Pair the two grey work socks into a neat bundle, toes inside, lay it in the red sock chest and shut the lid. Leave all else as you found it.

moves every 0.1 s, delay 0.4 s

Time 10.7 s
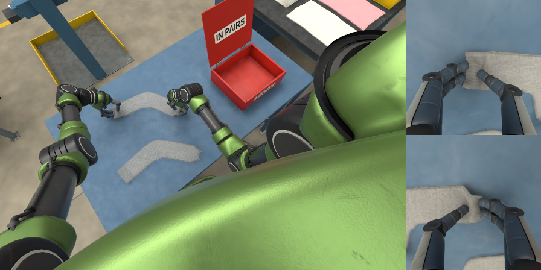C569 R470707366491599505589510456017t500484645i512516646m488520646e539651284 L389707364508600506585490552016t500514645i512483647m488480646e411621283

Rt500504500i500496500m500497501 Lt500495500i500504500m500503501
R499501500t500504500i500496500m500497501 Lt500495500i500504500m500504501
R499495498499500499500t500504501i500496501m500497501 L503496497499500501500t500495500i500505500
R500487496498500497500t500504500i500496500m500497500 L502488495498500502500t500499500i500505500m500505500
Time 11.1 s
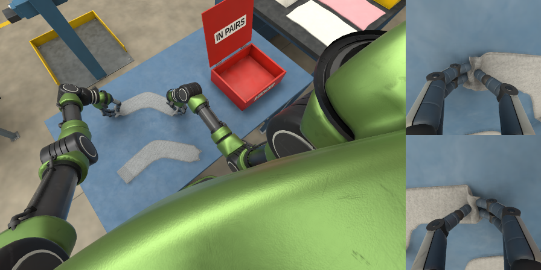C569 R468708367491599505589510456008t500489645i512511646m488516646e538651285 L390707365508600506585490552005t500508645i512489646m488484646e412621283

R500476494498500496500t500505500i500495500m500496500 L502477493497500504500i500506500m500506500
R500467493498500494500t500506499i500494499m500495500 L502467492497500506500t500500499i500507499m500506499
R501464492497500494500i500493499 L503463491497500506500i500508499m500506500
R501466492497500494500t500502499i500497499m500495500 L503465491497500506500m500506500
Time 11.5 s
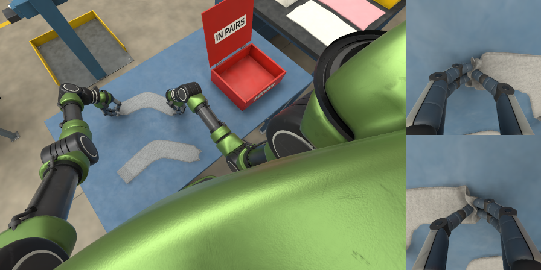C569 R468707366491600504589510456001t500493646i512508647m488513647e538651285 L391707364508600505585491552000t500505646i512490647m488487647e413623282

R501475494m500494500 L502475494497500504500m500506500
R500486497m500494499 Lm500507499
Rm500493499 Lt500485493i500513494m500510495
Rt500504498i500496498m500497498 Lt500474485i500522488m500519489
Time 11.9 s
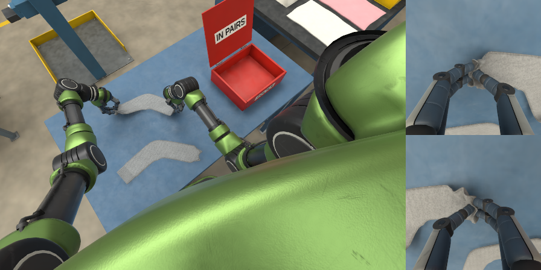C569 R468699364496600502590505456000t500494647i512508648m488510647e538651285 L391699362503600503585496552000t500508647i512494648m488492647e417628277

Rt500515492i500488494m500488494 Lt500466477i500529483m500525484
Rt500526484i500479489m500480489 Li500528483
Rt500533477i500473484m500473485
hold
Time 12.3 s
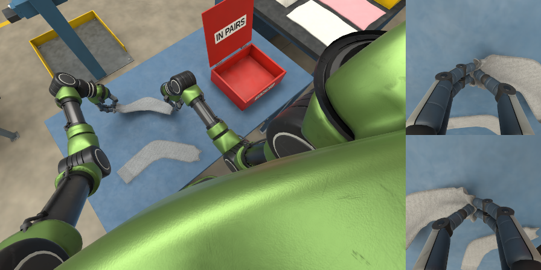C569 R468693363499600501590501456000t500493647i512507648m488507648e536651287 L391693361500600500585500552000t500509647i512496648m488495648e418630276

hold
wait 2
R503497492500499500500 L504497489500498500500
R506495485500498500500 L507494478500497500500
R510492475500496500500 L512492464500496500500
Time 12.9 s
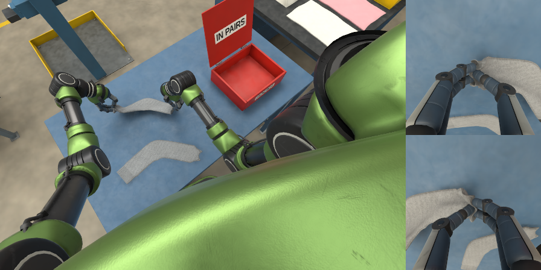C569 R468693363500600500590501456000t500494646i512506647m488506647e536651287 L391693361500600500585500552000t500507646i512497648m488496646e418630276

R513489468500495500500 L515489455500495500500
R516487462500494500500 L519488445500494500500
R518486457500493500500 L521486439500493500500
R519487454500492499500 L523486434500492500500
R520488452500492499500 L523487431500492500500
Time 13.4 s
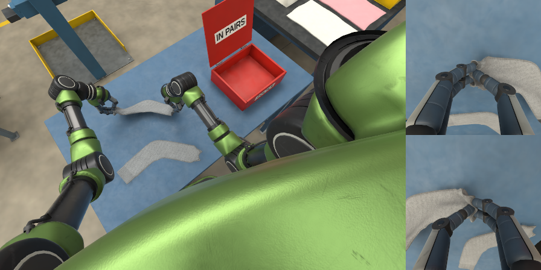C569 R470692360500600500591500458000t500494646i512506647m488506647e538651284 L393692356500600500584500554000t500507646i512497648m488496646e421634270

R521490452500492500500 L524489429499492500500
R521491451499492500500 L524492428499492500500
R521493451499491500500 L524494428499492500500
R520496451499492500500 L524496429499492500500
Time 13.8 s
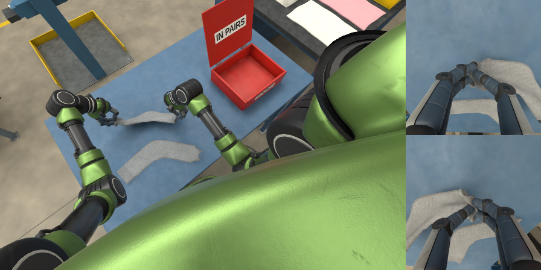C569 R475688346500600501594500466000t500494646i512506647m488506647e547652273 L400688336499600501580500561000t500507646i512497648m488496646e432647250

R520503451500492500500 L524503430499492500500
R520512451500494500500 L523512433499493500500
R517526454500495500500 L520526443
R514538460 L516538454
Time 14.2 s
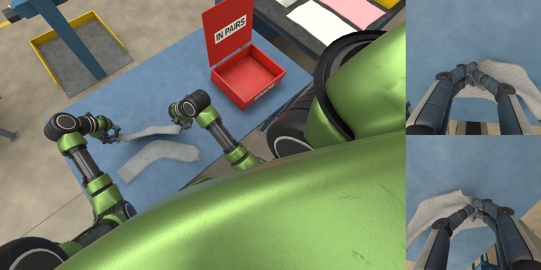C569 R481686333500600501596500473000t500494646i512506647m488506647e554651266 L406686317499600501575500567000t500507646i512497648m488496646e440651235

R511544469 L511544466
R508544476 L508544475
R506537483 L505537483
R504529488 L504529488
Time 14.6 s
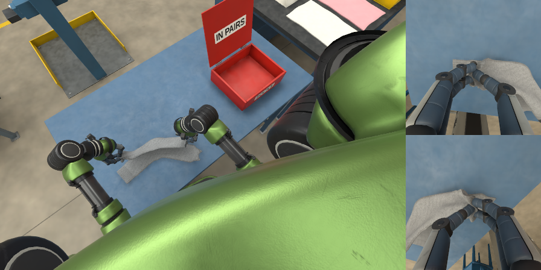C569 R487690317500600501598500480000t500494646i512506647m488506647e568647255 L413690295499600500569500572000t500507646i512497648m488497646e455651215

R503518492 L502518493
hold
hold
R500501499
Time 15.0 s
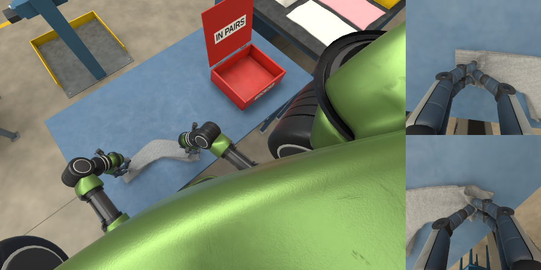C569 R489703309500600500598500481000t500494646i512506647m488506647e575644253 L415703287499600500569500572000t500507646i512497648m488497646e460650209

hold
hold
hold
hold
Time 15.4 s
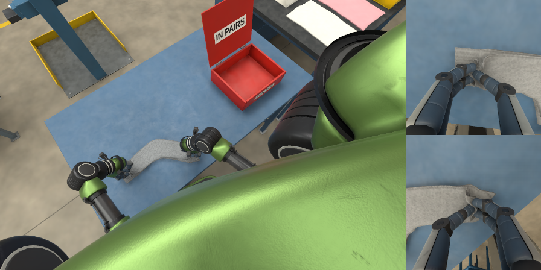C569 R489706308500600500598500481000t500494646i512506647m488506647e576644252 L416706286499600500569501572000t500507646i512497648m488497646e461650209

R499500500 L500501500
hold
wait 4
R503499499500500501500t500529481i500477487m500477487 L498499498501500499500t500471482i500524486m500520488
R506499499500500502500t500510492i500494495m500494495 L496499496502500498500t500489492i500506494m500504495
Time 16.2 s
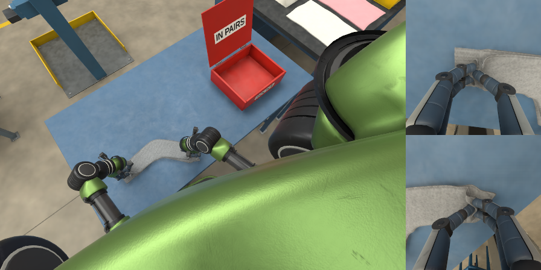C569 R489706308500600500598500481000t500494646i512506647m488506647e575644253 L416706286499600500569501572000t500507646i512497648m488497646e461650209

R508498498500500503500t500485499i500515499m500515499 L494498494503500498500t500514499i500485499m500483500
R510498498501500504500t500474500i500524500m500524500 L494498492503500497500t500525500i500478499m500478500
R510499498501500505500t500471501i500527501m500527501 L493499492503500497500t500529501i500471500m500471501
R510501498501501505500t500482501i500517501m500517501 L494501492504500496500t500518501i500480500m500481501
R508504498501501505500t500494500i500507500m500507500 L494504494504500496500t500506500i500490500m500491500
R507505498501500505500i500501500m500501500 L496505495504500496500
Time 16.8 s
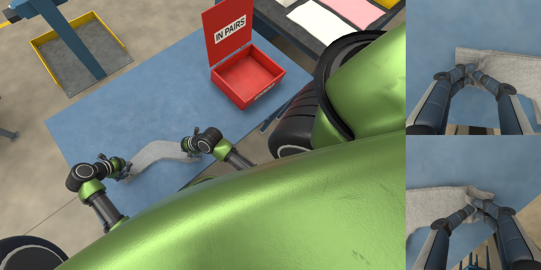C569 R490706308498600500598502481000t500493644i512508645m488508645e576643251 L415706285501600502569498572000t500507644i512494646m488494645e461650209

R505505499501500504500t500501500m500499500 L497505497
hold
hold
Li500500501m500500501
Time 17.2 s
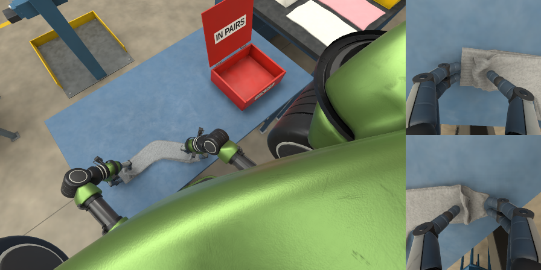C569 R493706307493600501598507481048t500467645i512532647m488532647e578641246 L413706283505600506569493572048t500533645i512469646m488468646e463650211

hold
hold
R498501500t500505500i500495500m500496500 L501502501t500495500i500504500m500504500
R497502500 L502502502i500505500m500505500
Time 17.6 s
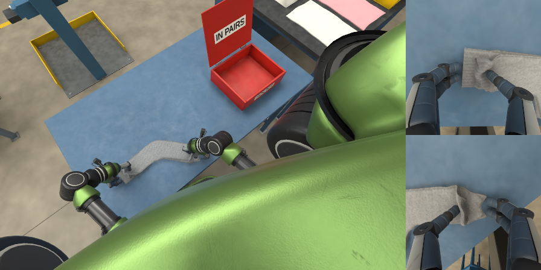C569 R494707307490599502598511481046t500467645i512530646m488531646e578640243 L412707283507599508569490572046t500533645i512469646m488469646e463650212

R496502500t500505500m500496500 L503503503
R495502501t500505500i500495500m500496500 Lt500495500i500505500m500504500
R495502501t500505500i500496500m500496500 L503502503i500504500m500504500
R495502501t500505500i500496500m500496500 L503502503t500496500i500504500m500504500
R496502501t500505500i500496500m500496500 L504502503t500496500i500504500
R496502501t500505500i500496501m500496501 L504502503t500496500i500504500m500504500
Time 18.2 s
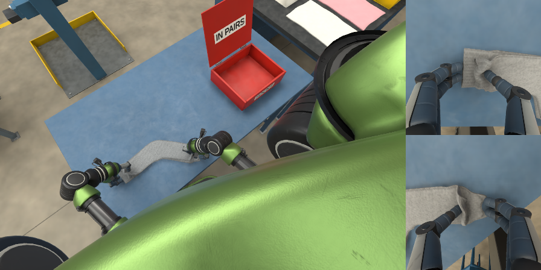C569 R494707307490599502598510481038t500472645i512526646m488527646e578640244 L412707283506600508569490572037t500528645i512474646m488474646e463650211

R496502501t500505500i500496501 L504502503t500496500i500504500
R496502500t500505500i500496501m500496501 L503502503t500496501i500504501m500503501
R496502500t500505500i500495500m500495500 L503502503t500496501i500504501m500503501
R496502500t500505500i500494500m500495500 L503502503t500495500i500504501m500503501
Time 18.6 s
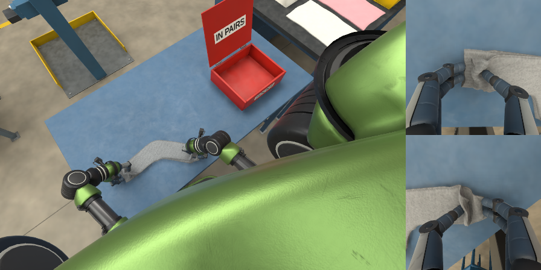C569 R492707308490599502598511481029t500477645i512522646m488524646e578641245 L413707284506600508569490572030t500524645i512477646m488477646e462650211

R495502501t500505500i500494500m500495500 L503503503t500494500i500505500m500504500
R495502501t500505500i500495500m500496500 L504503503t500494500i500505500m500505500
R496502501t500505500i500495500m500495500 L504503503t500494500i500505500m500505500
R496502501t500505500i500494500m500495500 L503503503t500494500i500505500m500504500
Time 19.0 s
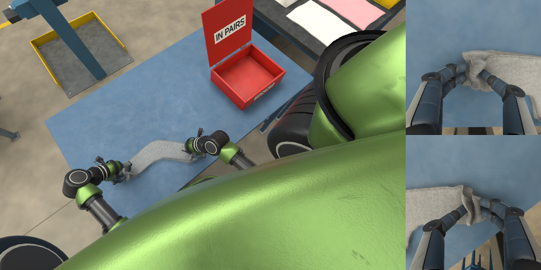C569 R491707308490599502598511481018t500483646i512517647m488519646e578641247 L414707285507599508569490572020t500519646i512482647m488480646e462650211

Rt500505500i500494500m500495500 Lt500494500i500505500m500505500
R498501500t500505500i500494500m500495500 Lt500499500i500506500m500505500
R496493500500500497500t500503500i500493499m500495500 Li500506500m500505500
R491483501499500495500t500500499i500492499m500494500 Li500507500m500506500
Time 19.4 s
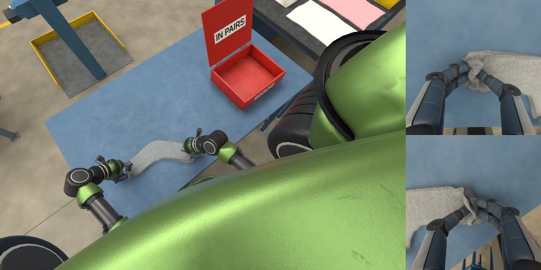C569 R490707308489599502597511481008t500488645i512512647m488515646e577642247 L415707286507599508569490572011t500513646i512487647m488485646e462650210

R482471503498500492500t500500499i500492498m500493499 Li500507499m500506500
R473464506497500490500m500493499 Li500507499m500506500
R462467508495500488500m500493499 Li500507499m500507499
R454475510493500488500t500502499m500493499 Lm500507499
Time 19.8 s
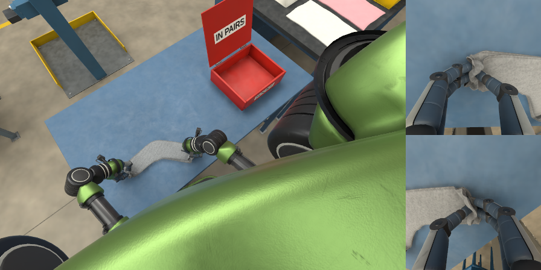C569 R489707308490600502598510481002t500491646i512508648m488511647e577643250 L415707287507599508569489572004t500511646i512491648m488489647e462650211

R447487511491501487500t500506498i500493497m500496498 Lt500498499i500504498m500503498
R445497511492501487500t500517492i500485493m500489494 Lt500486494i500512494m500511495
R445509510496500487500t500528484i500477487m500480488 Lt500475486i500521488m500520489
R449518509500499487500t500533479i500472483m500475485 Lt500467480i500527484m500526485
